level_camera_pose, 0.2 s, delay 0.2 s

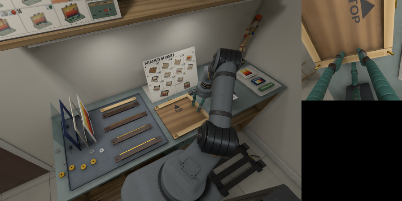R 326 799 613, 0 100 0, -84 0 54, 49. Base. Head -26 50. Camera 826, 0 77 64, 100 0 0
R582700403500600500416500554049 B500500500 E500500

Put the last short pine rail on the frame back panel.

R580691403500600500414500552049
